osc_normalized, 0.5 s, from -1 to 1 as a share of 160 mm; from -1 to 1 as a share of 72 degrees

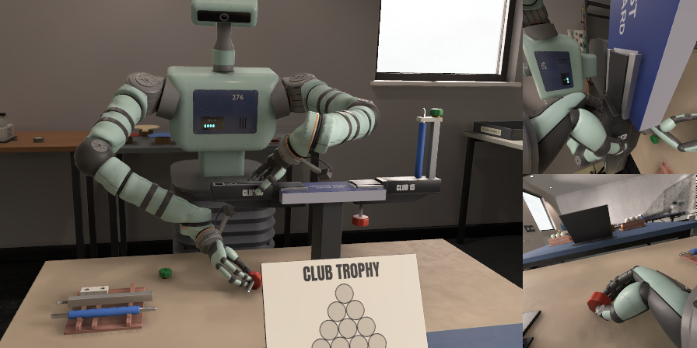R 531 -3 27, 32 77 -55, 92 -39 0, 16, tips 13 25 105, 18 53 106, 4 54 105. L 495 18 221, 0 -67 -75, 100 -1 0, 34, tips 12 -13 105, 19 -59 105, 3 -59 105. Base. Camera 1562 -181 498, -96 19 -22, 19 98 2

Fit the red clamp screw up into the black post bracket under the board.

[-0.001, 0.000, 0.064, 0.000, 0.000, 0.000, 1.00, 0.005, 0.065, -0.022, 0.001, -0.039, -0.011, 0.000, -0.012, -0.003, 0.000, 0.000, 0.000, 0.000, 0.000, 0.000, 0.52, 0.000, 0.000, 0.000, 0.000, 0.000, 0.000, 0.000, 0.000, 0.000, 0.000, 0.000, 0.000]
